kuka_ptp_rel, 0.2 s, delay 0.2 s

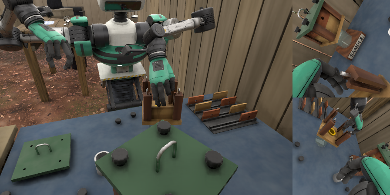R joints 132 89 -89 121 115 -80 -22, 405 -282 294, 13 -7 -99, 54 84 1, 44, tips 15 17 125, 23 76 126, 7 76 125, -10 40 66, -22 39 60. L joints 122 27 -103 96 71 -70 51, 589 30 197, 9 21 -97, -94 33 -2, 11, tips 15 -32 125, 24 -59 125, 7 -58 126, -10 -42 56, -22 -41 51. Torso joints 197. Base. Camera 1057 -170 513, -82 26 -51, 30 95 0

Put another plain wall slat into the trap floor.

R: PTP_REL {A1 -0.01, A2 0.00, A3 -0.03, A4 0.10, A5 -0.04, A6 0.05, A7 0.07}
R: GRIP(43.8)
L: PTP_REL {A1 2.72, A2 2.42, A3 1.52, A4 0.97, A5 2.52, A6 -2.76, A7 -1.34}
L: GRIP(24.3)
L: SET_ring({ring_x 0.1, ring_y -0.2, ring_z 3.5})
L: SET_little({little_x 0.4, little_y -0.1, little_z 3.1})
